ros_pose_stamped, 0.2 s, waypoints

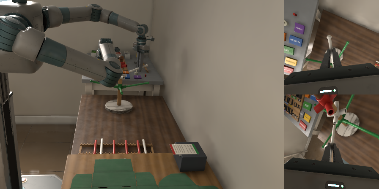R 416 322 258, -8 50 -87, 35 -80 -49, 11. L 673 469 275, 2 1 -100, 50 -87 0, 11. Base. Camera 439 -1296 803, 14 92 -38, 99 -12 8
right_pose: {position: {x: 0.4164, y: 0.3222, z: 0.2577}, orientation: {x: -0.948, y: -0.183, z: -0.009, w: 0.260}}
right_gripper: {position: 0.0107}
left_pose: {position: {x: 0.6727, y: 0.4687, z: 0.2753}, orientation: {x: -0.966, y: -0.260, z: -0.008, w: 0.001}}
left_gripper: {position: 0.0107}
base: {forward: 0.0000, left: 0.0000, turn_left: 0.000}

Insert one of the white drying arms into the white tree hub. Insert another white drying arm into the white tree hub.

right_pose: {position: {x: 0.4172, y: 0.3223, z: 0.2576}, orientation: {x: -0.948, y: -0.184, z: -0.009, w: 0.260}}
right_gripper: {position: 0.0000}
left_pose: {position: {x: 0.6621, y: 0.4667, z: 0.2593}, orientation: {x: -0.966, y: -0.260, z: -0.008, w: 0.001}}
left_gripper: {position: 0.0000}
base: {forward: 0.0001, left: 0.0000, turn_left: 0.000}
